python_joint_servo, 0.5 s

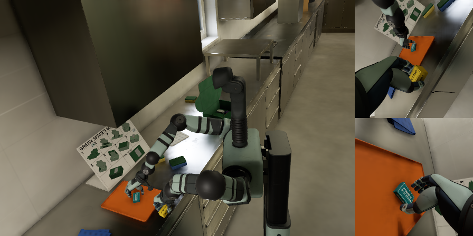R joints 112 -4 53 76 51 8 -27, 599 8 935, 5 -20 -98, 96 28 -1, 52, tips 13 7 105, 17 72 105, 3 72 105, -10 72 102. L joints 169 43 13 142 21 -1 -47, 385 188 1031, -1 1 -100, -82 57 1, 23, tips 13 -21 104, 17 -58 105, 4 -57 106, -11 -56 102. Torso joints 741. Base. Camera 51 1043 1975, 22 -85 -48, -98 -17 -14
right.servo_j([1.951, -0.070, 0.918, 1.326, 0.888, 0.141, -0.476])
right.gripper.move(0.052)
right.move_thumb(0.013, 0.007, 0.105)
right.move_index(0.017, 0.072, 0.105)
right.move_middle(0.003, 0.072, 0.105)
right.move_ring(-0.010, 0.072, 0.102)
left.servo_j([2.956, 0.748, 0.225, 2.481, 0.371, -0.011, -0.820])
left.gripper.move(0.023)
left.move_thumb(0.013, -0.021, 0.104)
left.move_index(0.017, -0.058, 0.105)
left.move_middle(0.004, -0.057, 0.106)
left.move_ring(-0.011, -0.056, 0.102)
torso.move(0.741)
base.move(0.000, 0.000, 0.000)

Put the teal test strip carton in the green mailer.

right.servo_j([1.896, -0.073, 0.922, 1.302, 0.882, 0.181, -0.494])
right.move_index(0.018, 0.071, 0.105)
right.move_middle(0.003, 0.071, 0.105)
left.servo_j([2.955, 0.748, 0.225, 2.480, 0.371, -0.011, -0.821])
left.gripper.move(0.008)
left.move_thumb(0.012, -0.033, 0.101)
left.move_index(0.018, -0.053, 0.104)
left.move_middle(0.004, -0.052, 0.104)
left.move_ring(-0.010, -0.054, 0.102)
